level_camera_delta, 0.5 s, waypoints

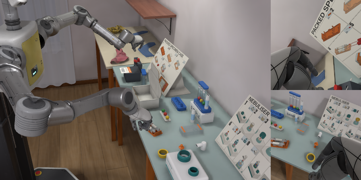R 15 764 1035, -17 96 22, 97 13 19, 1, tips 16 38 134, 17 63 136, 7 47 81, -11 44 72. L 19 752 2000, -7 84 53, -79 28 -55, 17, tips 15 -27 134, 16 -74 135, 7 -47 81, -11 -44 71. Base. Camera 965, 0 48 88, 100 0 0

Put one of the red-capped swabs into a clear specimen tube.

R500500500500500500499t500500500i500500499m500500500r500501500 L483546520490441461500t499501500i500500500m500500500r500500500 B500500500
